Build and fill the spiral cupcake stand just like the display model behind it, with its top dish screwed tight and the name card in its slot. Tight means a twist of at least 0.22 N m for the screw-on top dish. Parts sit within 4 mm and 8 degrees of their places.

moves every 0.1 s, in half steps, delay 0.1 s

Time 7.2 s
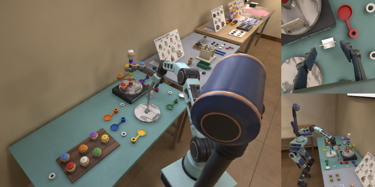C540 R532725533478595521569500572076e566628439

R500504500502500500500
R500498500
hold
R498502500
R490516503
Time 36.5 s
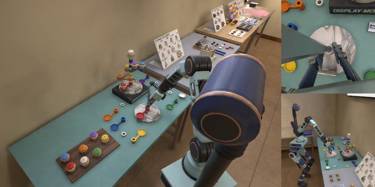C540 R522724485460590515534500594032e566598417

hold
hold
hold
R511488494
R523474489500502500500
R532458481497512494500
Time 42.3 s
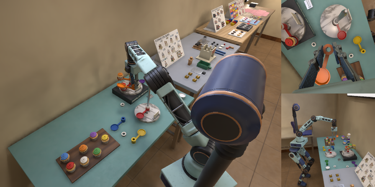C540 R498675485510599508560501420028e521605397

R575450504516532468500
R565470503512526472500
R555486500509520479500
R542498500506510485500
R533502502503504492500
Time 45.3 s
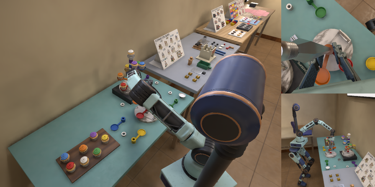C540 R521714486540590515534501406028e507621395

R500518502500500500520
R502510502
hold
R502502502
hold
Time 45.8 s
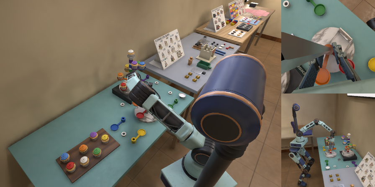C540 R521718486540590515534501406029e506623395

hold
hold
hold
hold
hold
R487488496
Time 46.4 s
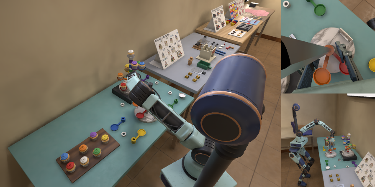C540 R521719486540590515534501406048e506623396

R473472494500498500500
R457456496500492500500
R449448507500484500500
R449450539500478498500
R458460573500474498500
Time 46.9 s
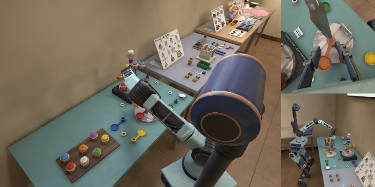C540 R512708486539590519542501409048e506620393

R489482596500472500500
R520500602500472502500
R552512594500472502500
R572518583500472500500
R586522569502474500500
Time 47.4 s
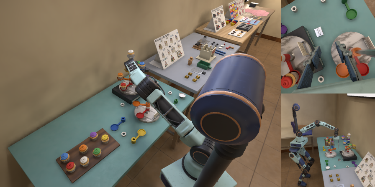C540 R515706511534590527564500423048e513625408

R593526562502474502500
R597526555502474502500
R596526551502476500500e547490536
R598528549500476500500e552496537
R595530547500476502500
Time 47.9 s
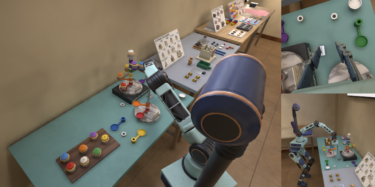C540 R540713527527590535580500440048e525623419

R599532547502478500500
R595534543502478500500
R587542542500478500500
R574548540500482502500
R555552533502484500500
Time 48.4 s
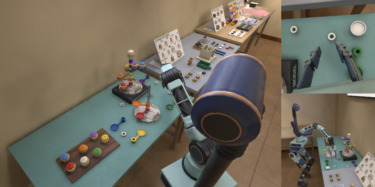C540 R565723539519590539591499458048e543625431

R534550526502488500500
R517540518
R510530513500498500500
R503516508
hold
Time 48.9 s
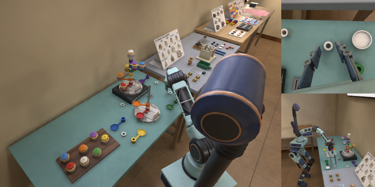C540 R572734545516590541594499465048e552634438

hold
hold
R501512506
R504526512
R506532511
R506524511502500500460
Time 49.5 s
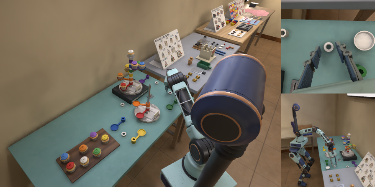C540 R572737547516590541594499465048e553637439

R503512508502498502460
R501506504500500502460
R500500500500500500462
hold
hold
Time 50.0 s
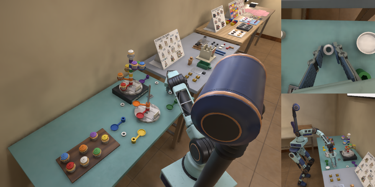C540 R573740548516590541594500465031e555641441

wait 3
R500490500
R500476500
R500462498
R497454494
R490444487496500501500
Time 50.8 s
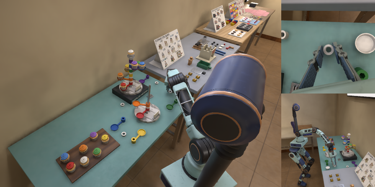C540 R572736548515590541594500466031e554637440

R481432478492500503500
R471424466488500504500
R461420453486500504500
R456422446486502504500
R453426442488502504500
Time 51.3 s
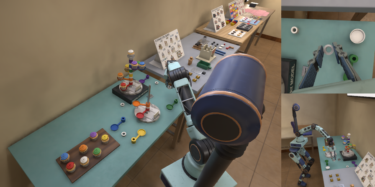C540 R566717540513593535594500466031e552624434

R449428440490500503500
R449428438492500503500
R451428438494500501500
R451430438494500501500
R449432438498500500500e475450439
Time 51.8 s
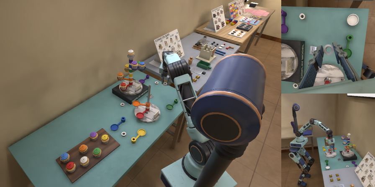C540 R554698524510595529594500465031e547607420

R449432437
R449432438504500497500
R447432441506500497500
R447434439505500495500
R445436437507500495500
